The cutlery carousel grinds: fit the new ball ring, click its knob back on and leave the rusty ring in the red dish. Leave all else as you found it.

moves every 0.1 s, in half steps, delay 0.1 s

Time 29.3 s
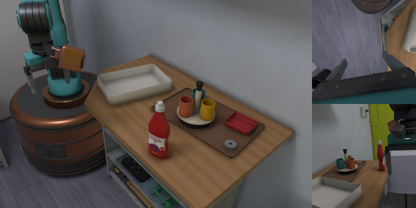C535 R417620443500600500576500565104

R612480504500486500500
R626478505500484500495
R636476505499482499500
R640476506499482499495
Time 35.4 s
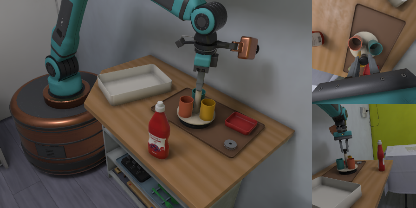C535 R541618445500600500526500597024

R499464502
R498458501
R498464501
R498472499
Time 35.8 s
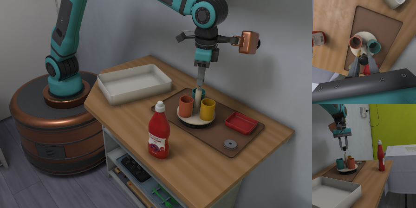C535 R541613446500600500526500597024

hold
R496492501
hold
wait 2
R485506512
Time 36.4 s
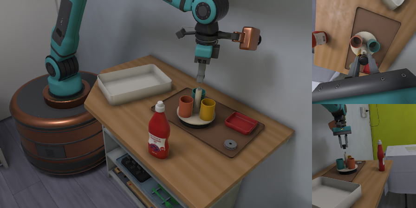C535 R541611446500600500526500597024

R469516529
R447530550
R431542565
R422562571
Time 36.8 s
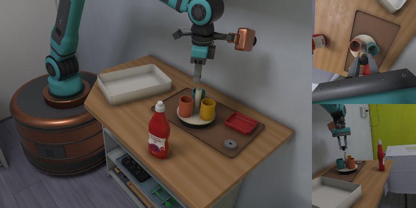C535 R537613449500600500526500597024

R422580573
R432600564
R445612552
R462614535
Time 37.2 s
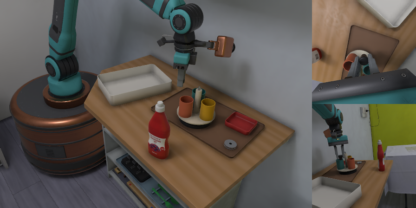C535 R525625461500600500526500597024

R477608521
R489586511
R495564504
R498542501
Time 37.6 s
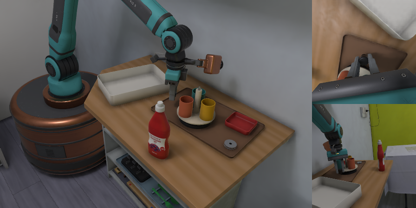C535 R520644465499600500526500597024

R498528501
R498516501
hold
hold
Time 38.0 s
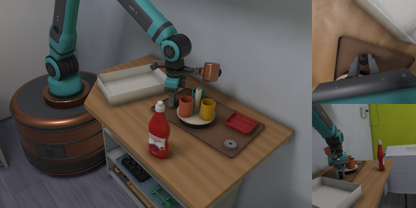C535 R520650465500600500526500597024

R498500501500500500522
R498496501
hold
hold
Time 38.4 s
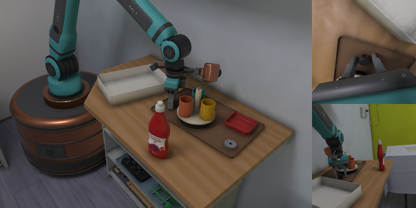C535 R520650465499600500526500597046

R498494501
hold
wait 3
R498474501
R498448501499500498500
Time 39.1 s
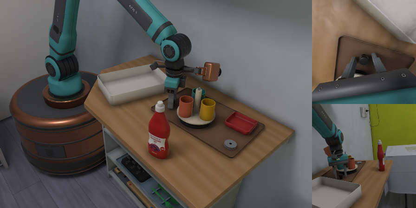C535 R520650465500600500526500597046

R503412497498500492500
R508388492496500485500
R523372478495500479500
R538366464493500475504
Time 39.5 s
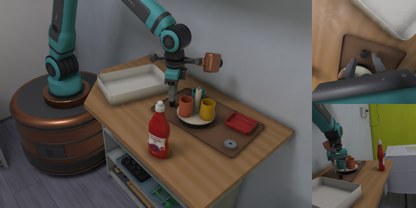C535 R521639465503600499526500597046

R559378446493500473500
R573392431494500472500
R582414422492500471500
R582434422492500472500
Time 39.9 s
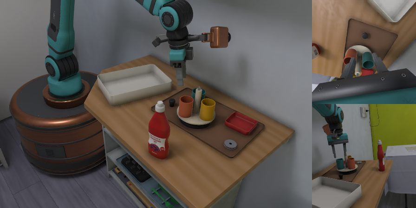C535 R529618458518598495526500597050

R564466440494500476500
R545494458495500482503
R522508476496500488500
hold
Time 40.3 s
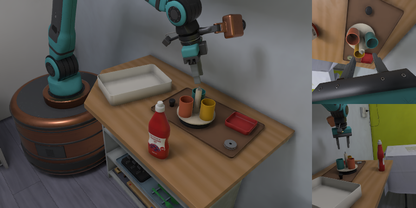C535 R541611447531595492526500597053

hold
hold
hold
hold
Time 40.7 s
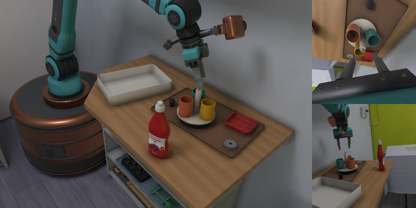C535 R542612445533594491526500597053

R499514502500500500497
R499530502500500500495
R499546502500500500495
R498552499500500500495
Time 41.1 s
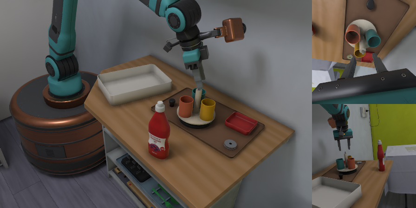C535 R542615445533594491526500597045

R497550501500500500495
R497544501500500500495
R497534501500500500495
R497526501500500500496
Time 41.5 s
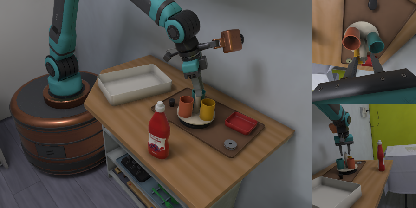C535 R542623445533594491526500597035

hold
hold
hold
R497498501500500500495
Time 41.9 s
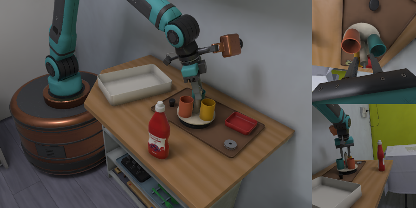C535 R542626445533594491526500597034

hold
R497498501500500500495
hold
R500496500500500500495
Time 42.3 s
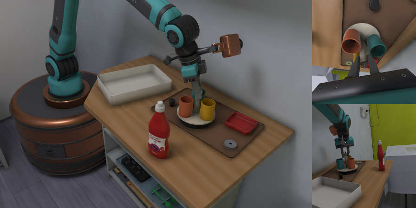C535 R542626445533594491526500597024

hold
R500496500500500500495
R497496501
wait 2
R497478501
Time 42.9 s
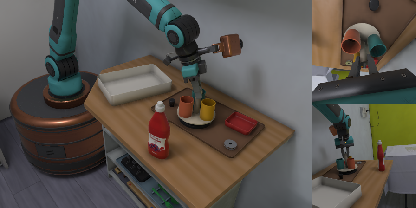C535 R542626445533594491526500597020

R497458501
R499428502
R497406501
R497388501
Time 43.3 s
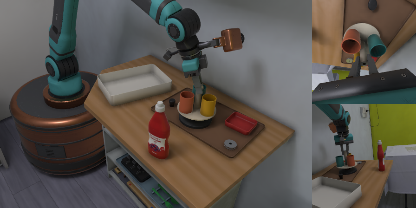C535 R542620445533594491526500597020

R497378501
R498376499
R491382500
R461406495
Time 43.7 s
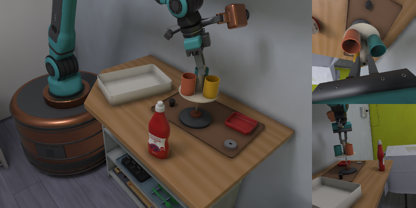C535 R542601445533594491526500597020

R423440490
R388482485
R373512484
R366534483
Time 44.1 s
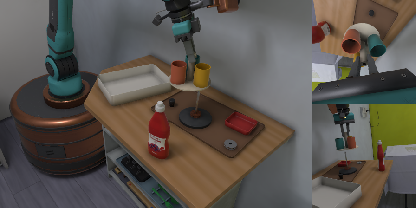C535 R530592443533594491526500597020

R368542483
R371552482
R375558484
R387574485
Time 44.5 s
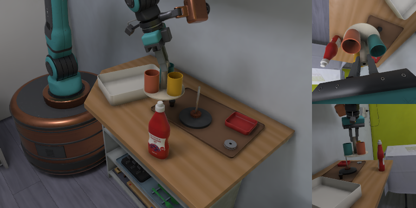C535 R509600440533594491526500597020

R399590489
R422606491
R443612494
R466606497
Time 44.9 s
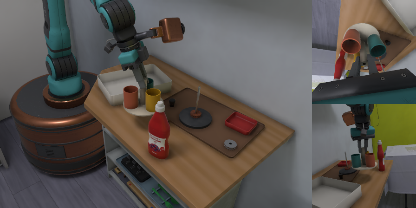C535 R493615438533594491526500597020

R482590500
R493566501
R497544501
R499530502
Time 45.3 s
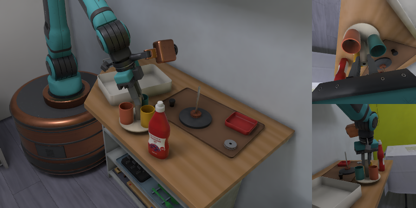C535 R490630438533594491526500597020

R499520502
R499510502
hold
hold
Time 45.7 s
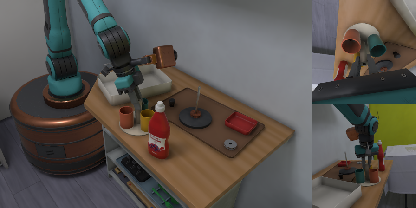C535 R490634438533594491526500597020

R499500502500500500530
R499498502
R499496502
hold
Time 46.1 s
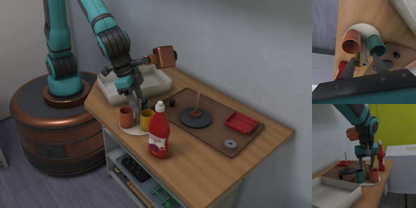C535 R490634438533594491526500597050

hold
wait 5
R501498503
hold
hold
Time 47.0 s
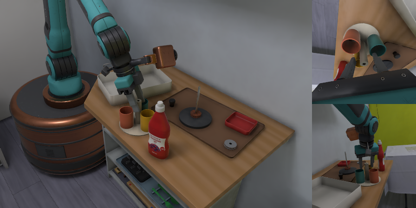C535 R490634438533594491526500597050

hold
R499476502
R504456502499500497500
R520434505497502492500
R541432511495502487503
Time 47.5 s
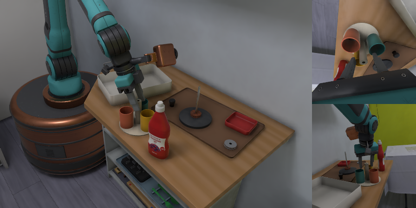C535 R490631438533594491526500597050

R570450517492504476500
R593474521490504468500
R614494525487506461500
R627508527486506458504
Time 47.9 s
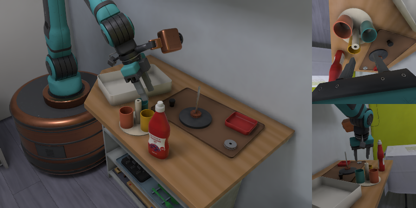C535 R500623440543589487528501596053

R634516531486506457500
R632522530486506455500
R617530526488506460500
R598534523490506465500
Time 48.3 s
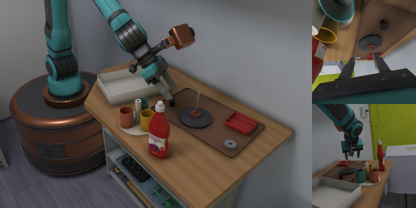C535 R521625444562576479531501595057

R569538516491506474500
R543538509493504480500
R520524505
R506512503
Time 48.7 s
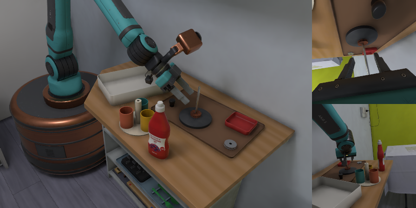C535 R535631447573563474534500594057

hold
hold
hold
hold
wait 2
